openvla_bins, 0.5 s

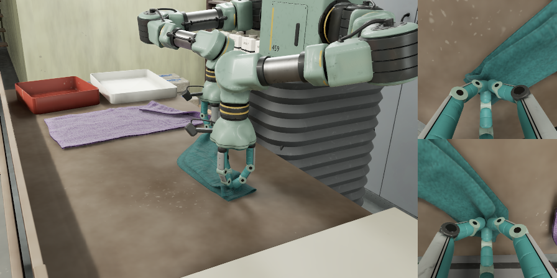R 18 -24 1173, -2 93 37, 7 -37 93, 2, tips 0 -12 146, 7 3 147, -7 3 147. L 49 92 888, -2 93 37, -39 -35 85, 0, tips 0 8 147, 4 -2 147, -6 -7 147. Base. Camera 440, 2 -93 -37

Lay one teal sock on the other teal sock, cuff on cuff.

128 120 125 128 128 128 255 128 59 135 196 168 140 59 168 140 128 120 125 128 130 129 81 128 160 137 162 108 141 95 109 141 128 128 128
